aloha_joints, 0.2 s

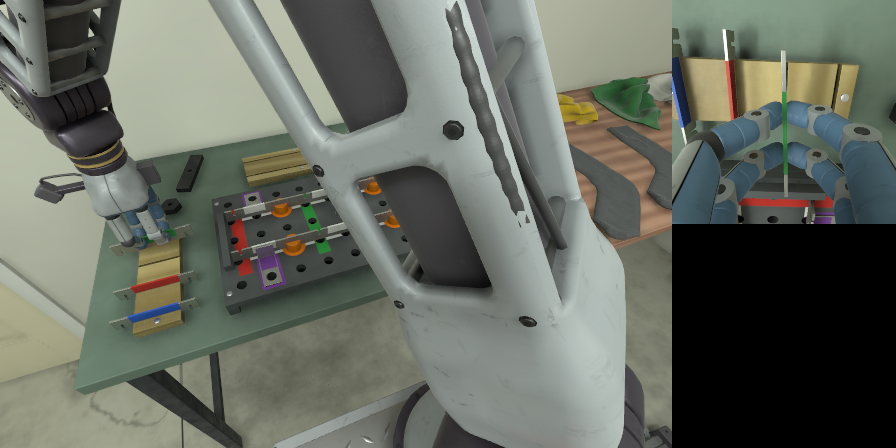R joints -37 28 103 0 49 34, 728 331 59, 0 0 -100, 100 5 0, 0, tips 18 -5 146, 18 7 146, -18 7 145, -18 -5 145. Torso joints 373. Camera 300 163 461, 64 -23 -73, -34 -94 0
[-0.652, 0.487, 1.799, 0.002, 0.854, 0.597, 0.00, 0.018, -0.005, 0.146, 0.018, 0.007, 0.146, -0.018, 0.007, 0.145, -0.018, -0.005, 0.145, 0.373]

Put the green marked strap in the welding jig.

[-0.580, 0.405, 1.877, 0.005, 0.857, 0.260, 0.00, 0.018, 0.025, 0.125, 0.018, -0.035, 0.113, -0.018, -0.033, 0.114, -0.018, 0.034, 0.114, 0.373]
